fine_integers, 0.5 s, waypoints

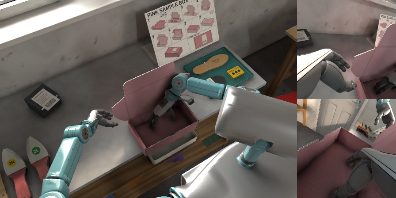R 487 -41 797, -22 5 -97, 7 100 4, 90, tips 17 -8 123, 21 101 126, 5 92 124. L 547 177 931, -17 -75 -64, -96 -1 26, 40, tips 15 -20 124, 21 -74 125, 4 -75 125. Base. Camera -29 344 1931, 49 -29 -82, -51 -86 0
48678,-4106,79705,-937,-29191,-692,8981,1677,-841,12339,2092,10092,12560,513,9188,12385,54664,17695,93143,17412,-15298,5250,3998,1515,-1951,12433,2143,-7442,12482,394,-7456,12489,0,0,0

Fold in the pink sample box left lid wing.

49873,-2598,81021,101,-32971,-68,8480,1524,-252,12451,2092,9692,12560,387,9634,12503,50620,22985,93103,16940,-16831,5110,4026,1526,-2000,12443,2154,-7398,12492,396,-7478,12495,0,-5,-3
